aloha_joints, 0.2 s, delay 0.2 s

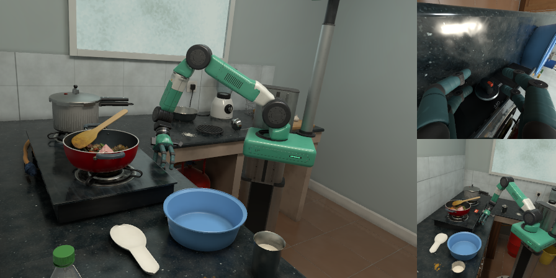R joints 86 56 104 -125 -54 8, 260 -408 47, 65 29 -71, 52 52 68, 56, tips 18 -36 147, 18 36 147, -18 36 147, -18 -36 147. Torso joints 838. Camera 1416 -43 590, -94 -16 -31, -20 97 11
[1.493, 0.975, 1.818, -2.176, -0.947, 0.139, 0.44, 0.018, -0.036, 0.147, 0.018, 0.036, 0.147, -0.018, 0.036, 0.147, -0.018, -0.036, 0.147, 0.838]

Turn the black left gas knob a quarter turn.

[1.493, 0.974, 1.818, -2.176, -0.947, 0.139, 0.25, 0.018, -0.024, 0.145, 0.018, 0.022, 0.145, -0.018, 0.021, 0.144, -0.018, -0.021, 0.144, 0.838]
